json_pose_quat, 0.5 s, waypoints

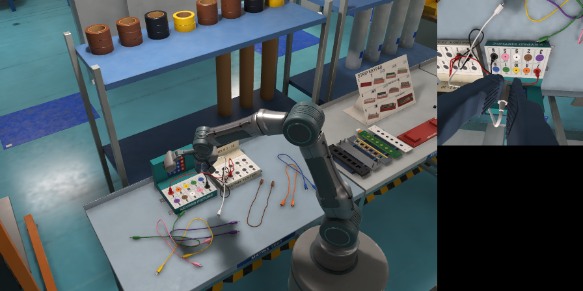R 570 233 264, 41 -11 -91, 32 95 3, 11. Base. Camera -483 818 1347, 65 -42 -63, -57 -82 -3
{"arm": {"position": [0.570, 0.233, 0.264], "rotation": [0.214, 0.161, 0.963, -0.020], "gripper": 0.011}, "base": [0.000, 0.000, 0.000]}

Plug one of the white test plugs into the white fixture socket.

{"arm": {"position": [0.651, 0.240, 0.150], "rotation": [0.218, 0.183, 0.958, -0.021], "gripper": 0.000}}
